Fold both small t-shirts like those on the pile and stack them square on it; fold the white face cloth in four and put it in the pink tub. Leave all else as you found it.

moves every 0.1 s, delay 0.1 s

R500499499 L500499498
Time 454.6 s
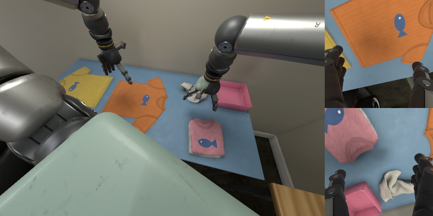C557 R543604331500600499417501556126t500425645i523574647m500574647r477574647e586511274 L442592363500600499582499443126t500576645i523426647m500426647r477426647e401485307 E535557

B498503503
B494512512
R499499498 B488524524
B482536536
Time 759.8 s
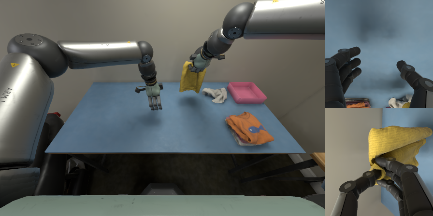C549 R540570393493571570508571430000t500496643i523503644m500513648r477501644e600501294 L490616365517599500500500600070t500544645i523457646m500457647r477458647e422526318 E500549

B475435500
B475436500
B477439501
B478441500
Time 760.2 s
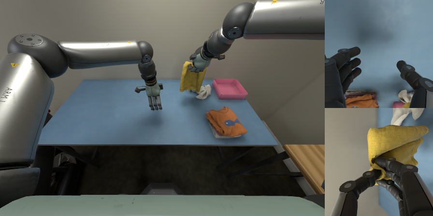C549 R540570393493571570508571430000t500496643i523503644m500513648r477501644e599501294 L490616365517599500500500600070t500544645i523457646m500457647r477458647e422526318 E500549

B479444500
B480449500
B482454501
B484459500
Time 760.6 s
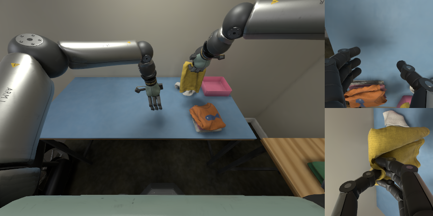C549 R539570393493571570508571430000t500496643i523503644m500513648r477501644e599501294 L490616365516599500500500600070t500544645i523457646m500457647r477458647e421526319 E500549

B487465500
B490472500
B492478500
B494485500
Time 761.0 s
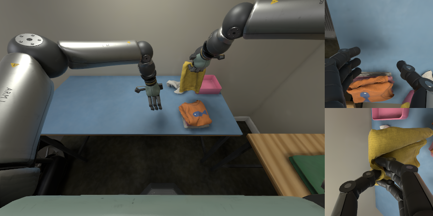C549 R539570393493571570508571430000t500496643i523503644m500513648r477501644e599501295 L490616366516599500500500600070t500544645i523457646m500457647r477458647e421526319 E500549

B497492500
hold
hold
hold
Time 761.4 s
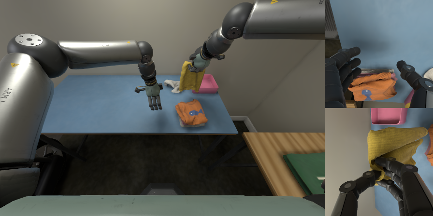C549 R539570393493571570508571430000t500496643i523503644m500513648r477501644e599501294 L490616365517599500500500600070t500544645i523457646m500457647r477458647e421526319 E500549

hold
hold
hold
hold
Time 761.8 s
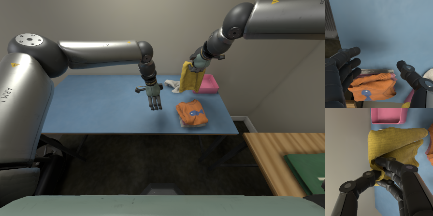C549 R540570393493571570508571430000t500496643i523503644m500513648r477501644e600501294 L490616365517599500500500600070t500544645i523457646m500457647r477458647e422526318 E500549

hold
hold
hold
hold
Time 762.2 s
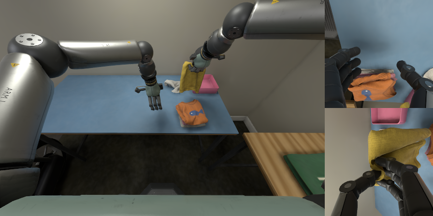C549 R540570393493571570508571430000t500496643i523503644m500513648r477501644e600501294 L490616365517599500500500600070t500544645i523457646m500457647r477458647e422526318 E500549

hold
hold
hold
hold
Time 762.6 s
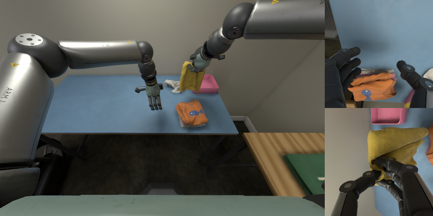C549 R540570393493571570508571430000t500496643i523503644m500513648r477501644e600501294 L490616365517599500500500600070t500544645i523457646m500457647r477458647e422526318 E500549

hold
hold
hold
hold
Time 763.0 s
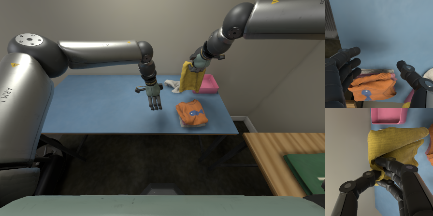C549 R540570393493571570508571430000t500496643i523503644m500513648r477501644e600501294 L490616365517599500500500600070t500544645i523457646m500457647r477458647e422526318 E500549

hold
hold
hold
hold
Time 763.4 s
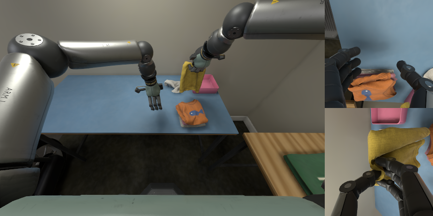C549 R540570393493571570508571430000t500496643i523503644m500513648r477501644e600501294 L490616365517599500500500600070t500544645i523457646m500457647r477458647e422526318 E500549

hold
hold
hold
hold
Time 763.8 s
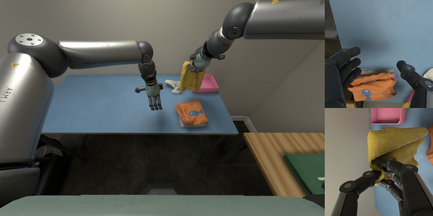C549 R540570393493571570508571430000t500496643i523503644m500513648r477501644e600501294 L490616365517599500500500600070t500544645i523457646m500457647r477458647e422526318 E500549

hold
hold
hold
hold
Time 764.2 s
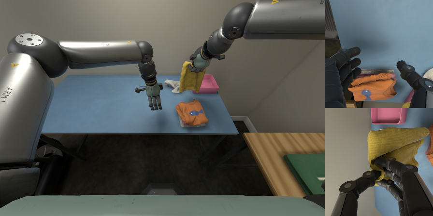C549 R540570393493571570508571430000t500496643i523503644m500513648r477501644e600501294 L490616365517599500500500600070t500544645i523457646m500457647r477458647e422526318 E500549

hold
hold
hold
hold
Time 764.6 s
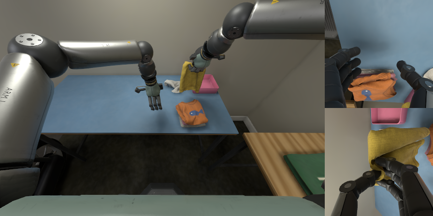C549 R540570393493571570508571430000t500496643i523503644m500513648r477501644e600501294 L490616365517599500500500600070t500544645i523457646m500457647r477458647e422526318 E500549

hold
hold
hold
hold
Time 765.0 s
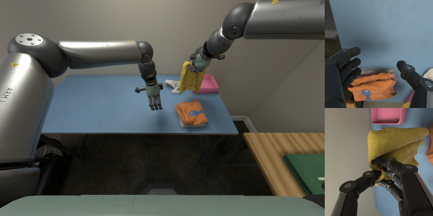C549 R540570393493571570508571430000t500496643i523503644m500513648r477501644e600501294 L490616365517599500500500600070t500544645i523457646m500457647r477458647e422526318 E500549

hold
R499503499
R499507500501500500500
R500512502502500500500
R500515503
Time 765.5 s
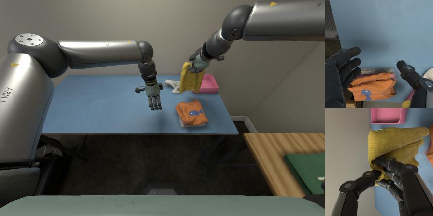C549 R539571393493570571508571430000t500496643i523503644m500513648r477501644e600502295 L490616365517599500500500600070t500544645i523457646m500457647r477458647e422526318 E500549

R500516503501500500500
R499517503501500500500
R499518503502500500500
R499518503
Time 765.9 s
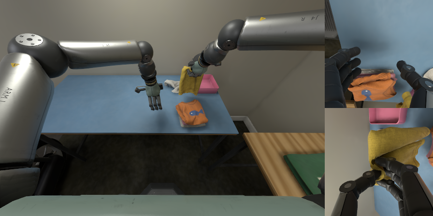C549 R540579395493569572508572431000t500496643i523503644m500513648r477501644e600506297 L490616365517599500500500600070t500544645i523457646m500457647r477458647e422526318 E500549

R500517502
R500515502501500501500e503518509
R499511501502501501500e504517507
R500509500502501500500
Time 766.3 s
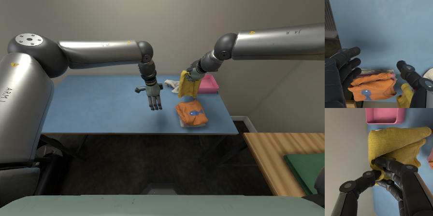C549 R539587397492568573507573432000t500496643i523503644m500513648r477501644e601511300 L490616365517599500500500600070t500544645i523457646m500457647r477458647e422526318 E500549

R499504496
R500502492501500500500
R500501487501500500500
R501501483501499500500
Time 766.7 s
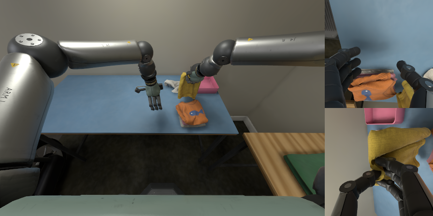C549 R540590396493566574506575434000t500496643i523503644m500513648r477501644e602514300 L490616365517599500500500600070t500544645i523457646m500457647r477458647e422526318 E500549

R502500480502500500500
R501501478
R501501478501500500500
R501502480
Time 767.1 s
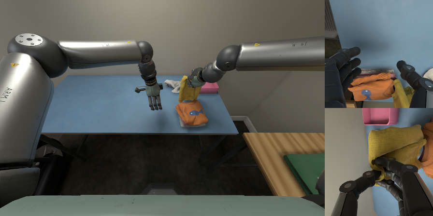C549 R540590388493565576506576435000t500496643i523503644m500513648r477501644e606514298 L490616365517599500500500600070t500544645i523457646m500457647r477458647e422526318 E500549

R501504480
R501506480e504500497
R501508481e503500497
R501509482
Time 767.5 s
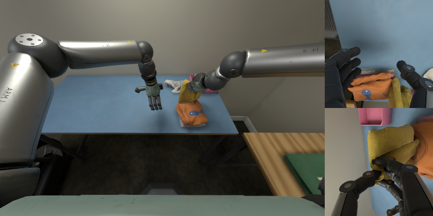C549 R541593379492564576506576436000t500496643i523503644m500513648r477501644e609514295 L490616365517599500500500600070t500544645i523457646m500457647r477458647e422526318 E500549

R501508484
R500505488
R500503493
hold
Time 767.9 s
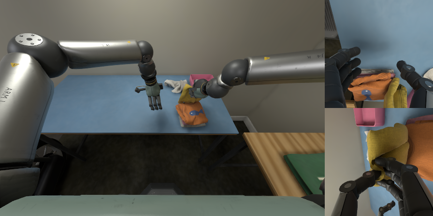C549 R542596373492564576506576436000t500496643i523503644m500513648r477501644e611515294 L490615365517599500500500600070t500544645i523457646m500457647r477458647e422526318 E500549

hold
hold
hold
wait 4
R499500496501500500500
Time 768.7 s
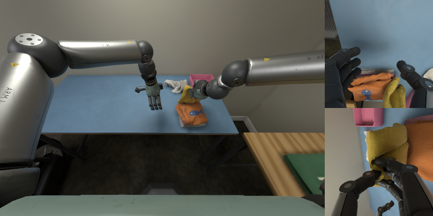C549 R542596373492565576506576436000t500496643i523503644m500513648r477501644e611515294 L490616365517599500500500600070t500544645i523457646m500457647r477458647e422526318 E500549

R499502492e504508501
R500504489e506512501
R501505488e506511500
R501505487501500500500
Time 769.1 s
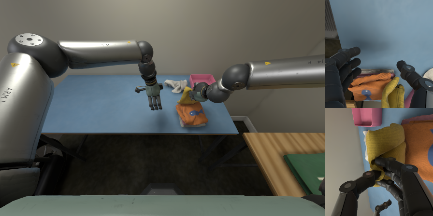C549 R542598369492564576506577436000t500496643i523503644m500513648r477501644e613518294 L490616365517599500500500600070t500544645i523457646m500457647r477458647e422526318 E500549

R500505485
R500506485
R500506485
R501505486
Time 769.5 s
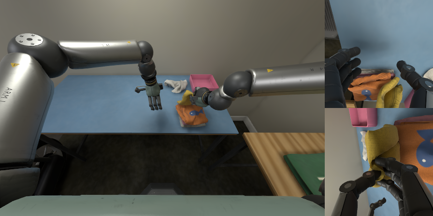C549 R543601364492563577506577437000t500496643i523503644m500513648r477501644e615520293 L490616365517599500500500600070t500544645i523457646m500457647r477458647e422526319 E500549

R501505488501500500500
R500504490
R500503492
R499501495
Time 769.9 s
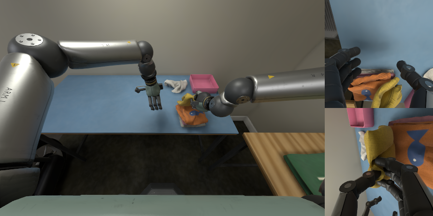C549 R543603359492563578506578438000t500496643i523503644m500513648r477501644e616522293 L490616365517599500500500600070t500544645i523457646m500457647r477458647e422526319 E500549

hold
hold
hold
hold
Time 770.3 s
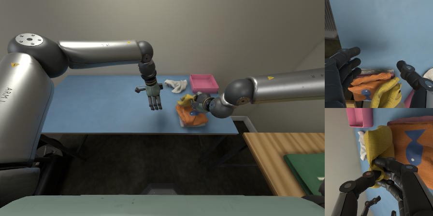C549 R543604359492563577506578438000t500496643i523503644m500513648r477501644e616522293 L490616365517599500500500600070t500544645i523457646m500457647r477458647e422526318 E500549

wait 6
R500501496
R501504493e503509501
R501507490501500499500e505517502
R501508488e505513500
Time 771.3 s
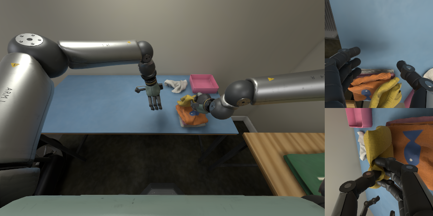C549 R544605357492563577506578437000t500496643i523503644m500513648r477501644e617523293 L490616365517599500500500600070t500544645i523457646m500457647r477458647e422526319 E500549

R501509487501500500500e503509500
R501509487
R501510487
R501510488501500500500
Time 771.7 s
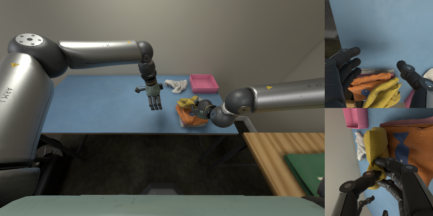C549 R544609352492562578506579438000t500496643i523503644m500513648r477501644e618528293 L490616365517599500500500600070t500544645i523457646m500457647r477458647e422526319 E500549

R501510489
R501509490
R501509490r500499500e505512499
R500510490e507518497
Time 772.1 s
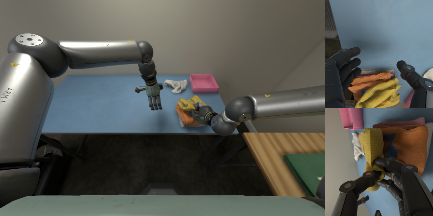C549 R545614348492561579506579439000t500496643i523502644m500513648r477501644e620532292 L490616365517599500500500600070t500544645i523457646m500457647r477458647e422526319 E500549

R500510491e508517497
R501509491e506512497
R500506493e505508497
R500504494e505507497
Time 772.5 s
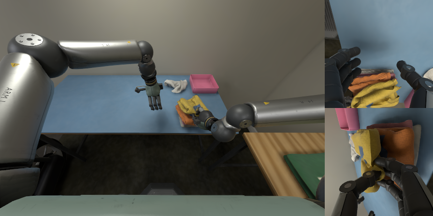C549 R546618344492561579506579439000t500496643i523502644m500513648r477501644e622538291 L490615365517599500500500600070t500544645i523457646m500457647r477458647e422526318 E500549

R499502496e503504499
Re501501501
Re500500501
Re501500501
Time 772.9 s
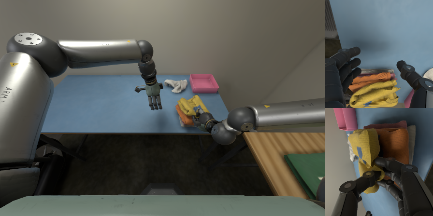C549 R546620343492561579506579439000t500496643i523502644m500513648r477501644e623540290 L490615365517599500500500600070t500544645i523457646m500457647r477458647e422526318 E500549

Re501500501
hold
hold
hold
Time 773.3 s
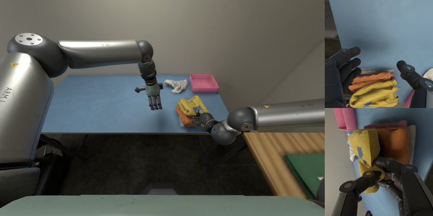C549 R546620343492561579506579439000t500496643i523502644m500513648r477501644e624540290 L490615365517599500500500600070t500544645i523457646m500457647r477458647e422526318 E500549

hold
R498499499
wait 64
R499499498
R499500496499500499500
R498500495
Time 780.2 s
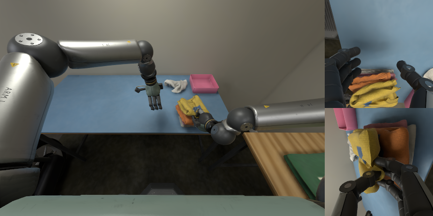C549 R546620343492561579506579439000t500496643i523502644m500513648r477501644e623540290 L490615365517599500500500600070t500544645i523457646m500457647r477458647e422526318 E500549

R497500495499500500500
R498500496499501500500
R499500497
R498499498498500500500t500505497i500501500m500490496r500502500
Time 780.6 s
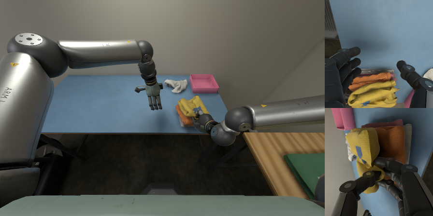C549 R546620341493563578506578438000t500496643i523502644m500513648r477501644e620539293 L490615365517599500500500600070t500544645i523457646m500457647r477458647e422526319 E500549

R499499498497500500500t500499501i500504502m500493498r500506502
R499497499497500499500t500490502i500510503m500499499r500512503
R499497499497500499500t500493502i500507502m500496498r500507502
R499496500497500500500t500490502i500508501m500500498r500508501
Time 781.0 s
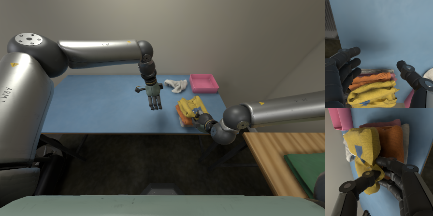C549 R545620341493565575507576435002t500493644i523506645m500513648r477506645e619537295 L490615365517599500500500600070t500544645i523457646m500457647r477458647e422526319 E500549

R499496499497500500500t500496501i500502500m500500499r500502500
R499497499497500499500t500495500i500504500m500504500r500505500
R499497499497500499500t500498500i500502500m500502500r500502500
R499497499497500500500t500496500i500505500m500505500r500505500
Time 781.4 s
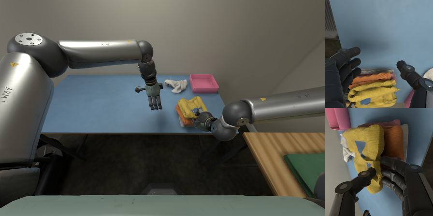C549 R545619341493569572507572431009t500485645i523512646m500512646r477512646e618534295 L490615365517599500500500600070t500544645i523457646m500457647r477458647e422526319 E500549

R499498499497500500500t500493500i500507500m500507500r500507500
Rt500490500i500510500m500510500r500510500
Rt500488500i500511500m500511500r500512500
Rt500490500i500510500m500510500r500510500
